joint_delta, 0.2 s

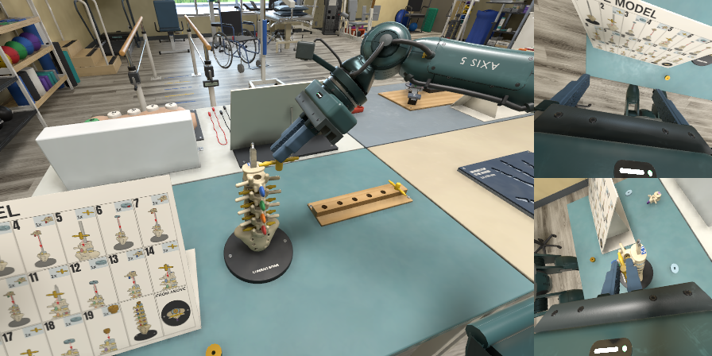R joints 113 63 -102 106 -48 61 -46, 452 -162 299, 10 70 -71, 99 -14 0, 12. L joints 148 60 -117 108 -57 105 -135, 361 298 380, 0 0 -100, 0 -100 0, 110. Torso joints 325. Base. Head -18 38. Camera 111 -27 526, 75 -24 -62, -31 -95 0

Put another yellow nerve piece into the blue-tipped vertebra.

R492461500499481464531488
